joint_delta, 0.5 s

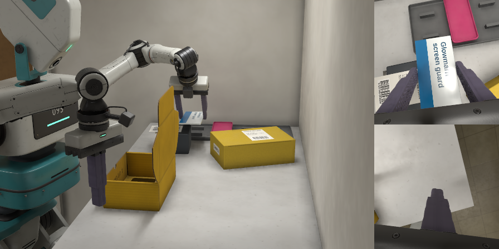R joints 122 49 -103 94 -69 100 -125, 461 -272 936, 0 0 -100, -18 -98 0, 0. L joints 150 69 -137 112 -90 115 -44, 349 494 924, -12 49 -86, 96 27 1, 75. Torso joints 202. Base. Camera 1080 -1151 1411, -40 87 -28, 91 41 -1

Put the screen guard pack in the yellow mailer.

R501500500500500501500500 L499386570668722473767497 T499 B500500500
